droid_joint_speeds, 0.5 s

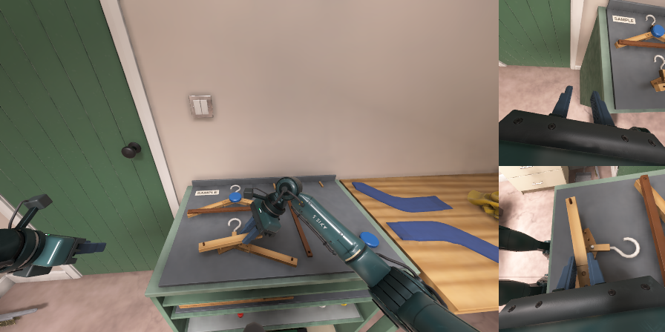R joints 43 14 -43 89 -109 91 -54, 449 22 80, -15 58 -80, 97 26 0, 21. L joints 70 110 -84 135 -111 44 29, 360 402 151, 57 -6 -82, -10 -99 0, 35. Torso joints 385. Base. Camera 119 2 536, 85 2 -52, 2 -100 0

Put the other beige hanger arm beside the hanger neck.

[0.04, -0.23, -0.16, -0.23, -0.01, 0.01, -0.25, 1.00, 0.00, 0.00, 0.00, 0.00, 0.00, 0.00, 0.00, 0.68, -0.001, 0.000, 0.000, 0.000]
